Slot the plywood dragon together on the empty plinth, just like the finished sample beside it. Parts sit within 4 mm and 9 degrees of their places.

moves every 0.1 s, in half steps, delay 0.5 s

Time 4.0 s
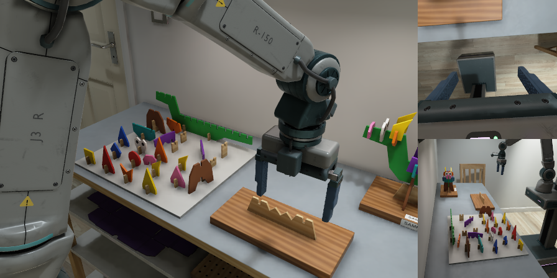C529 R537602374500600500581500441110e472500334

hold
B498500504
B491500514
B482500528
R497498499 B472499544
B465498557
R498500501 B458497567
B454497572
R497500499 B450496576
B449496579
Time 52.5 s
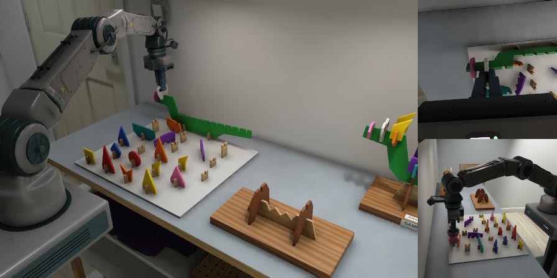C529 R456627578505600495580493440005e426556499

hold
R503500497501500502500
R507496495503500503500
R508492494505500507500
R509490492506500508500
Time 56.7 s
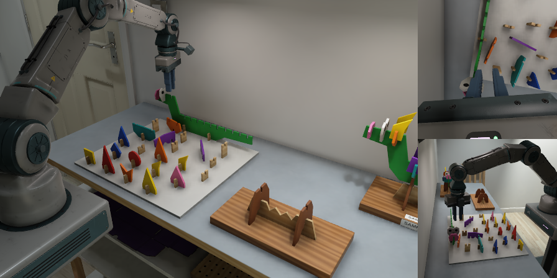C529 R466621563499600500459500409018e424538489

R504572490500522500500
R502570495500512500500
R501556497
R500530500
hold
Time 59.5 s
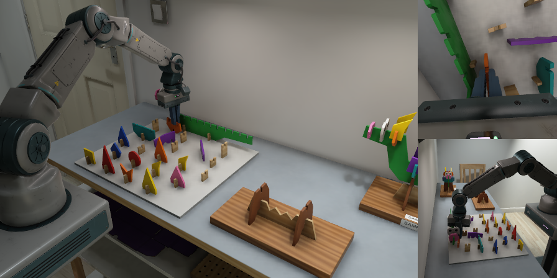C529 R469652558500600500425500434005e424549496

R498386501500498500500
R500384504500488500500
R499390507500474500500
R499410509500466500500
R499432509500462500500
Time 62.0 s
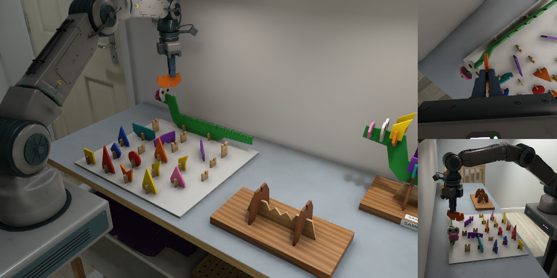C529 R468611570500600500543500410005e430543490

R500516511500466500500
R499516509500474500500
R498510505500486500500
hold
hold
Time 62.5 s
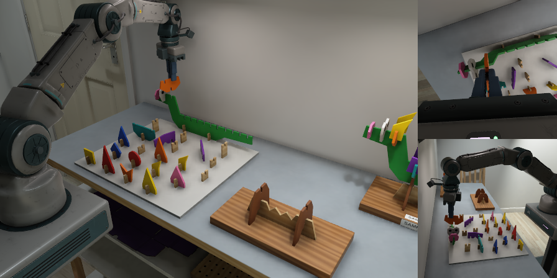C529 R467615573500600501572501430005e432547492

R500500500500500500500
hold
R500506500
R499512498
R499516498500498500500
R498514501
R497510503497500499500
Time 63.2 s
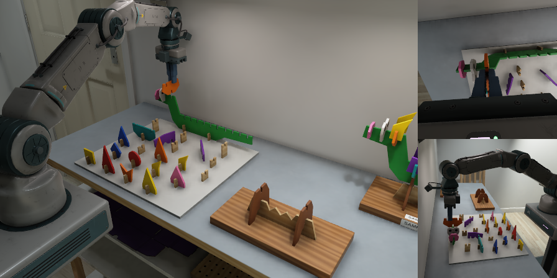C529 R467617574499600500580501440005e433549493

R492508506496500495500
R490506507494500492500
R490508507494500492500
R495510504
R501512502
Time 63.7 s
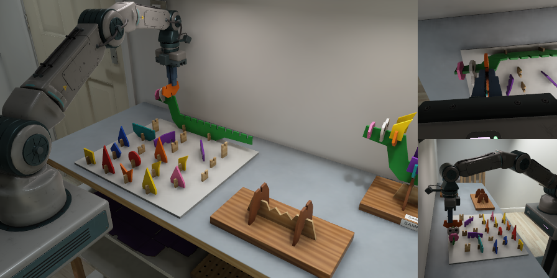C529 R467620574500600500580500440005e433550494

R504510498
hold
hold
hold
R502504499
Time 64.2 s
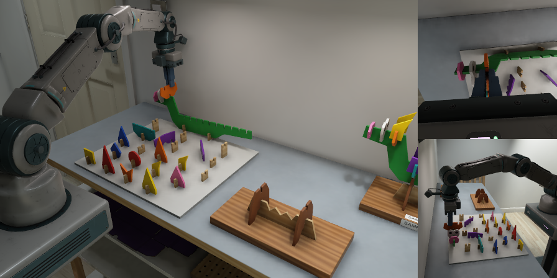C529 R465622576504600496580494441005e430553496

R500506500
R502512499
R502518499
R504520498
R502522499
R504522498
R504520498
R502514499
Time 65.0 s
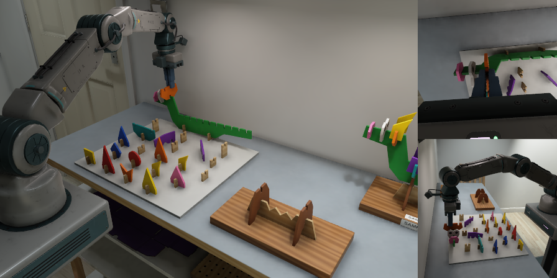C529 R465623576504600496580494440005e430554496

hold
R502506499
hold
hold
R504502498
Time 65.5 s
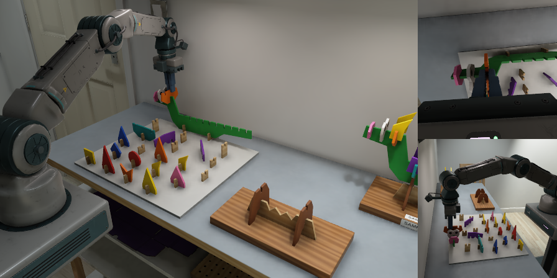C529 R465627575504600496580494440005e431555497

R505498496501500502500
R508494494504500505500
R508494492505500507500
R508494494505500507500
R505496496
R504496498
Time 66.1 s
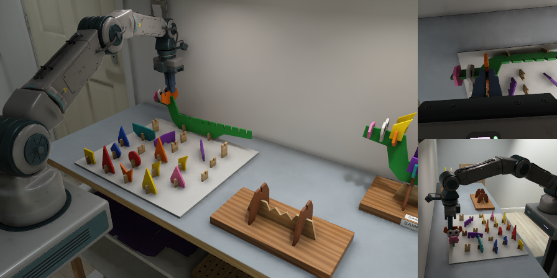C529 R465627575504600497580495440005e431554496

R500498500500500500510
hold
hold
hold
R502498499
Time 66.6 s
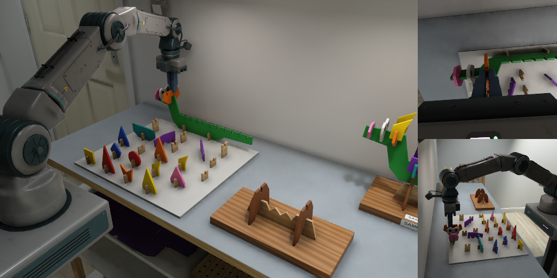C529 R467626574500600500580500440005e433552494

R502486499
R500470496
R497462488
R493462475500496500500
R490474456500484500500
R486486441500470500500
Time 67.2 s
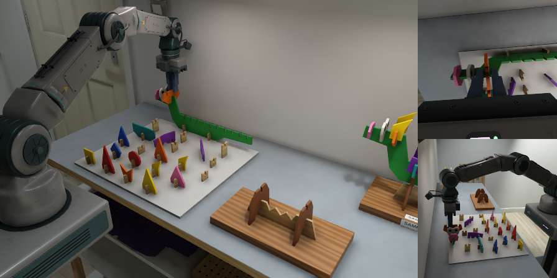C529 R467626574500600500580500440015e433552494

R482498427500462500500
R480506424500460500509e484428448
R481510419498460501500
R480514417498460501500
R478518414500460500500
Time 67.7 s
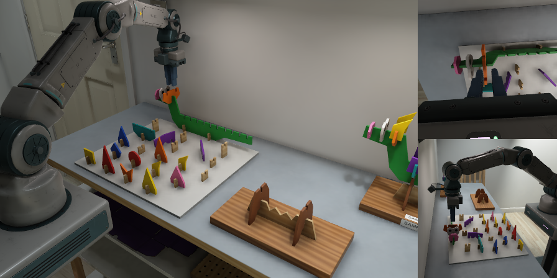C529 R466618568500600500584500446015e431539487

R478522412500460500500
R478524412498460501500
R478524412498460501500
R478526412500460500500
R477526410500462500500
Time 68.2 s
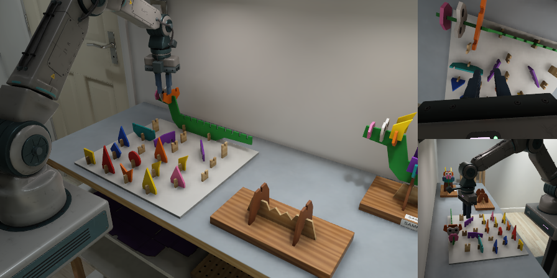C529 R461620548500600500598500479024e428522473

R478526412500462500500
R478526412498460501500
R478528412498460501500
R478528414500460500500
R479528415500462500500
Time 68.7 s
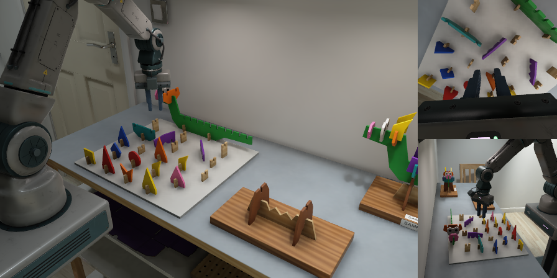C529 R455626525500600501599500515024e427512460

R479526415500462500500
R478528418498460501500
R480528422498460501500
R482528427500462500500
R484528433500464500500
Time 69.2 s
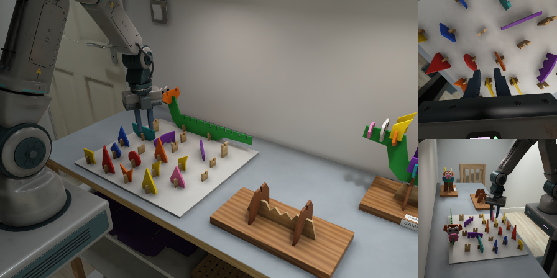C529 R449633503500600501588500548024e427507449

R486532447500476500500
R490532467500488500500
R496522484
hold
hold
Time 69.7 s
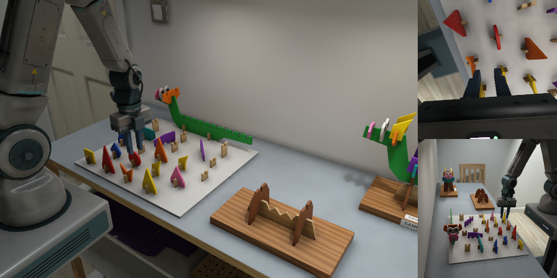C529 R444640482499600500567500575024e428504443

hold
hold
hold
R498510501
R496522500498500501500
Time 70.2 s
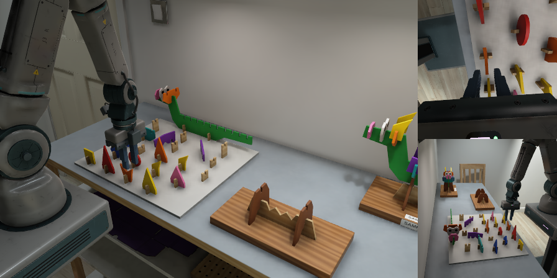C529 R443646476499600500560500580024e429506444

R496534500
R500536500
R500532500
R500524500
R500514500
hold
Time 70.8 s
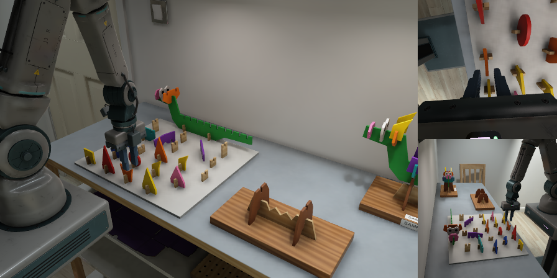C529 R442648476499600500560501580024e431508448

hold
R500498500499500498476
hold
R500500500500500500500
hold
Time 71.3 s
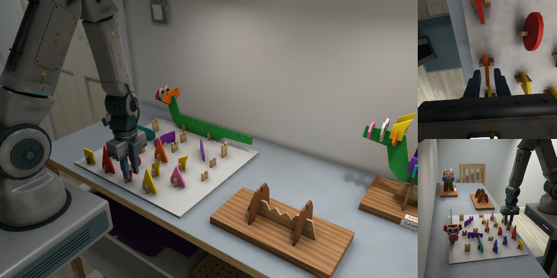C529 R442655476499600499560501580024e434511454

hold
hold
R500484500
R500466500
R500454500
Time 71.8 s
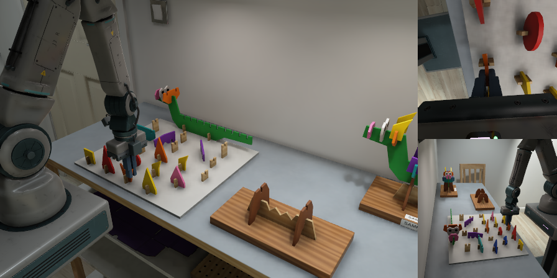C529 R442655476500600499560501580005e433511454

R500450500
R500448500
R502448499
R510452504500502500500
R524458511500506500500
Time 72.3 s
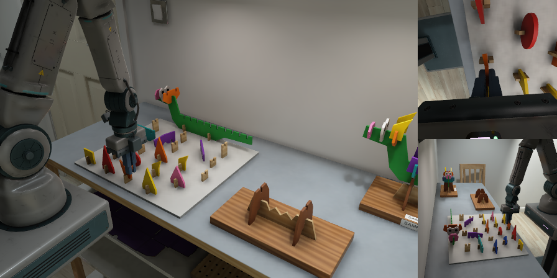C529 R442649476500600499560501580005e431508448

R541468520500518500500
R554478525500532500500
R565486529500540500500
R570490531500540500500
R573492534500538500500
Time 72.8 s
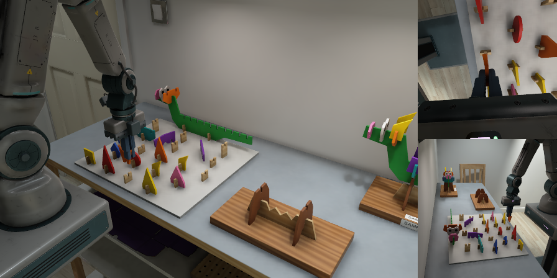C529 R444637477500600500561501579005e425502437

R574492536500538500500
R576494535500540500500
R578494534499540498500
R578496536499540498500
R579496538501538497500
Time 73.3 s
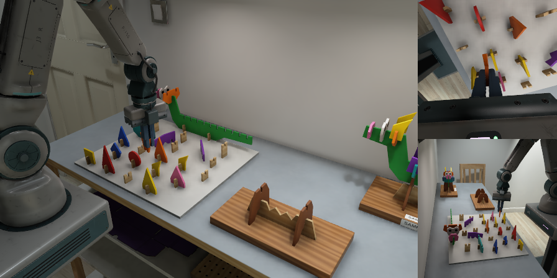C529 R460633485499600499583501556005e430504440

R581498537502538499500
R580498535500540500500
R578498536500540500500
R577498537500538500500
R577500537502538499500
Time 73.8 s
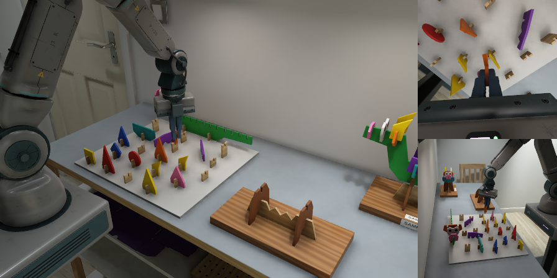C529 R480631494499600499597501524005e439511447

R578502536501540497500
R576502535499540498500
R573502534500538500500
R573504534500538500500
R572508530502540499500
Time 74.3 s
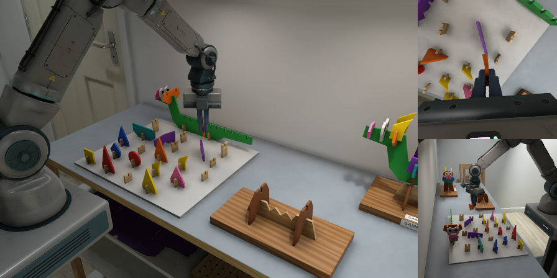C529 R500631504499600500599501489005e449520456

R565512531502540499500
R559516527500536500500
R546522522499524498500
R532526515499512498500
R515518509
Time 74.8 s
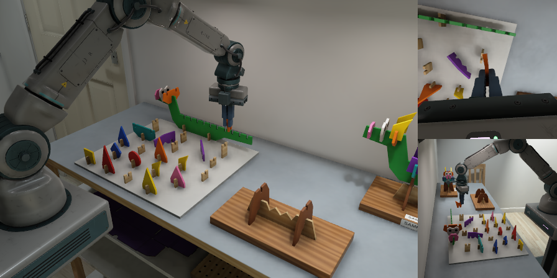C529 R519632513499600500590501456005e458534464

R505508502
hold
hold
R499506498
R498512496503500501500
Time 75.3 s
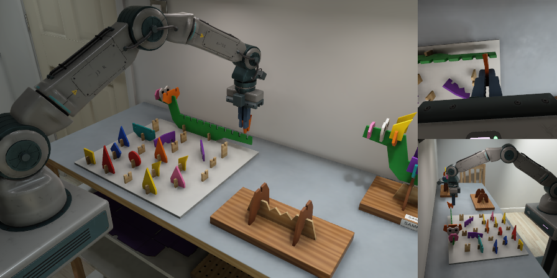C529 R530637517499600499580500440005e464546469

R498516496
R501516497
R504518498502498504500
R506518498505498507500
R507518495508500509500
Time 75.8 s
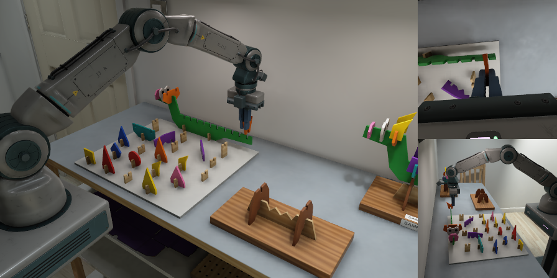C529 R530639517499600500580501440005e465546469

R505518496508500509500
R503514497
R502512499
R500508500
hold
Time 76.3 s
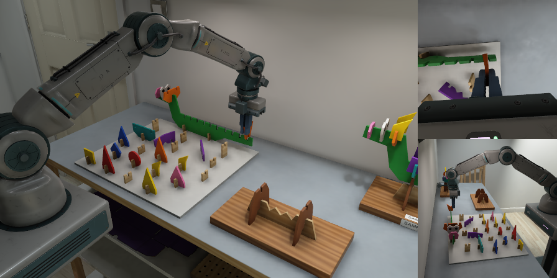C529 R531643517495600504580506440005e468549467

hold
hold
R498502501
R499504503
R499510503497500499500
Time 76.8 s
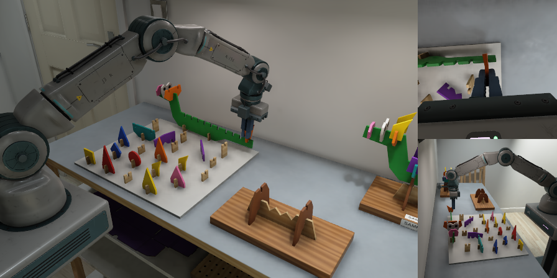C529 R531645516493600506580510441005e470550466

R499514503
R499516503
R498516501
R498518501
R498518501
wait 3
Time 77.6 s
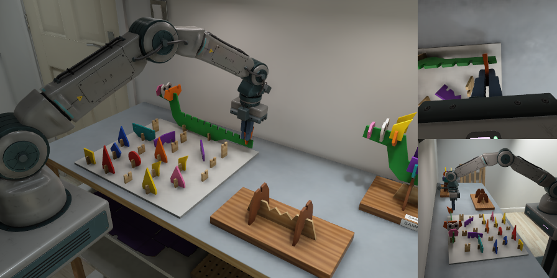C529 R531647516493600505580508441005e470552467

R499498503497500499500
R497492503497500497500
R497486503495500493500
R494484502495500493500
R496486502495500493500
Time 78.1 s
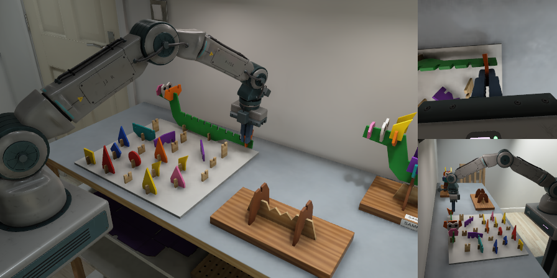C529 R531650516493600505580508441005e470553467

R496490502
R498496501499500498500
R500498500499500498510
hold
R500500500
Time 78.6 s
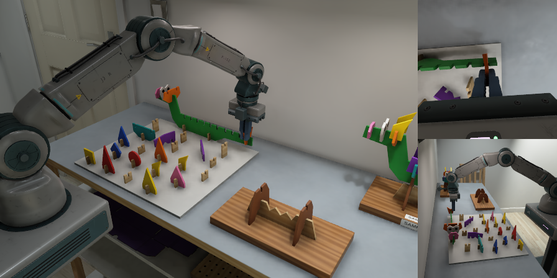C529 R530647517498600501580502440005e467550469

hold
R500498500
R498486501
R498470501
R500454500
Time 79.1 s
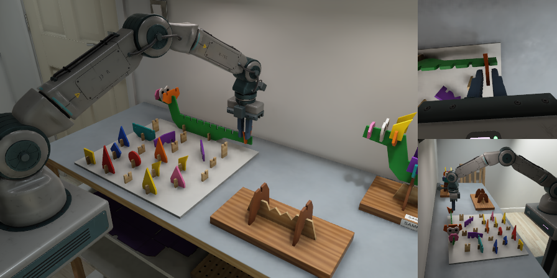C529 R530646517499600500580501440015e466549470

R498446501
R482450499498496501500
R461462499500490500500
R441476499501478502500
R429484497500468500509
R420492497500462500500
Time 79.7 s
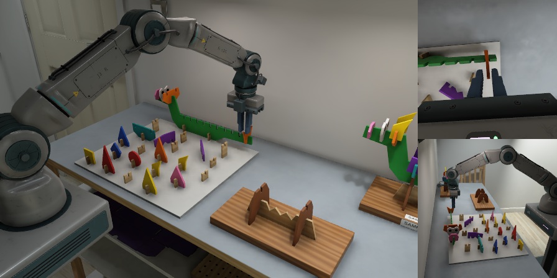C529 R530638517499600500580501440015e465546468

R412496498500460500500e453448492
R410500497500460500500
R410502497500460500500
R408502498500462500500
R407504496500462500500
